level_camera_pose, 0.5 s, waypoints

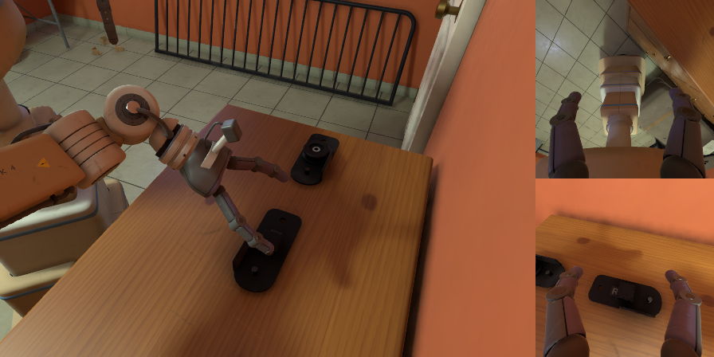R 13 407 350, 80 58 -15, -19 0 -98, 123, tips 0 -70 146, 0 69 147. L -302 268 701, 0 100 0, 36 0 -93, 126, tips 0 75 146, 0 -74 147. Camera 509, 1 70 71, 100 -1 0
R503602338580558485481500402123t500500500i500500500 L425567425500600500536500407126t500500500i500500500

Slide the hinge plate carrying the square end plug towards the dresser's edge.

R513621341580558485481500402118t500501500i500496500
